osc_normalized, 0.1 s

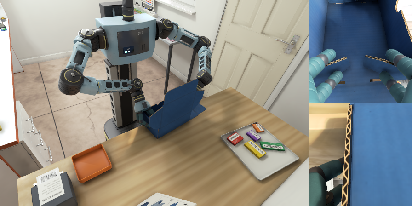R 466 -100 818, 70 0 -71, 0 100 1, 5, tips 18 -9 127, 19 12 129, -19 14 129, -19 -7 128. L 445 113 839, 0 -72 -70, -100 0 0, 69, tips 19 43 131, 19 -43 131, -19 -36 131, -19 37 130. Base. Camera 981 -432 1513, -62 43 -66, 53 85 5

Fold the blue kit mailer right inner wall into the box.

[0.000, 0.000, 0.000, 0.000, 0.000, 0.000, 0.79, 0.000, -0.013, 0.003, 0.000, 0.013, 0.001, 0.000, 0.013, 0.001, 0.000, -0.012, 0.001, 0.000, 0.000, 0.000, 0.000, 0.000, 0.000, -0.21, 0.000, 0.000, 0.000, 0.000, 0.000, 0.000, 0.000, 0.000, 0.000, 0.000, 0.000, 0.000, 0.000, 0.000, 0.000]
